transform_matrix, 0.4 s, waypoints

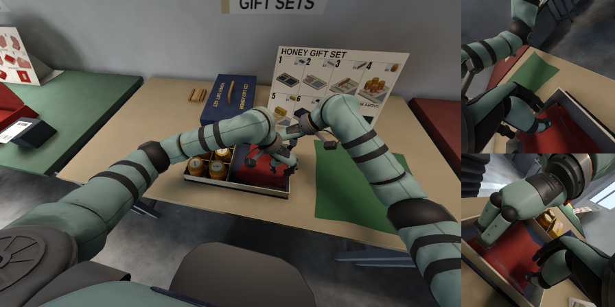R 512 -64 72, 0 1 -100, -2 100 1, 22, tips 13 22 104, 18 57 105, 3 57 105. L 424 -66 72, 0 1 -100, -2 100 1, 22, tips 13 -22 105, 18 -57 106, 4 -57 106. Base. Camera 164 18 511, 56 16 -82, 22 -97 -4
right matrix: -1.000 -0.017 -0.005 0.512 -0.017 1.000 0.006 -0.064 0.005 0.006 -1.000 0.072; gripper: 0.022; thumb: 0.013 0.022 0.104; index: 0.018 0.057 0.105; middle: 0.003 0.057 0.105
left matrix: -1.000 -0.017 0.003 0.424 -0.017 1.000 0.007 -0.066 -0.003 0.007 -1.000 0.072; gripper: 0.022; thumb: 0.013 -0.022 0.105; index: 0.018 -0.057 0.106; middle: 0.004 -0.057 0.106
base: 0.000 0.000 0.000

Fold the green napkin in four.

right matrix: -1.000 0.026 0.003 0.511 0.026 1.000 0.008 -0.069 -0.002 0.008 -1.000 0.072; gripper: 0.030; thumb: 0.013 0.016 0.104; index: 0.018 0.062 0.105; middle: 0.003 0.063 0.105
left matrix: -1.000 -0.017 0.003 0.424 -0.017 1.000 0.006 -0.066 -0.003 0.006 -1.000 0.072; gripper: 0.029; thumb: 0.013 -0.017 0.105; index: 0.018 -0.062 0.106; middle: 0.004 -0.062 0.106
